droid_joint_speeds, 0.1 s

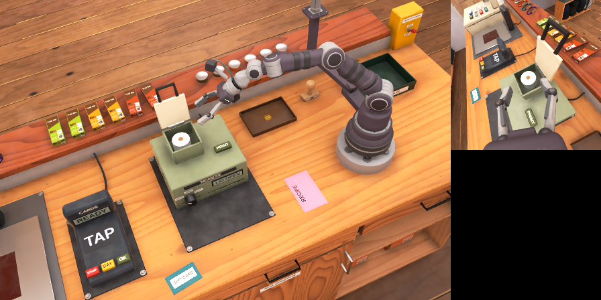R joints 36 42 32 60 18 27 157, 447 -161 259, 76 -20 -62, -25 -97 0, 53. Camera 653 643 1158, -19 -58 -79, -91 40 -8

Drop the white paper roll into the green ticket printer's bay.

[-0.02, -0.01, -0.01, 0.00, 0.02, 0.00, -0.01, 0.00]
